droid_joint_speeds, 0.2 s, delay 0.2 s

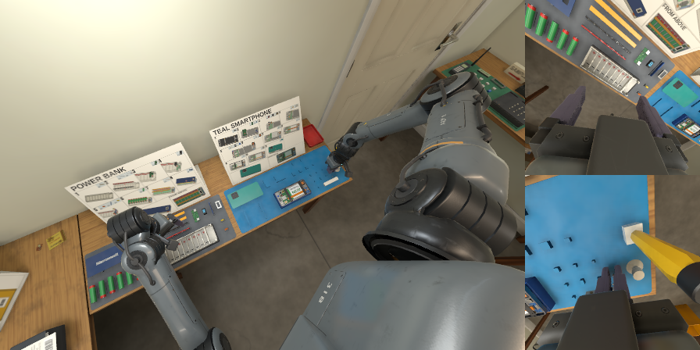R joints 10 83 -74 86 -26 -4 117, 184 -589 22, 0 0 -100, -47 -89 0, 10. L joints 17 -7 -16 94 -6 -112 23, 495 87 221, 0 0 -100, 0 -100 0, 94. Torso joints 593. Base. Head -52 66. Camera 197 -47 901, 25 -32 -91, -79 -62 0

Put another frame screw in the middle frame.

[-0.01, -0.06, 0.00, -0.07, 0.01, 0.00, -0.02, 0.90, 0.00, 0.00, 0.00, 0.00, 0.00, 0.00, 0.00, 0.00, 0.000, 0.000, 0.000, 0.00, 0.00, 0.00]
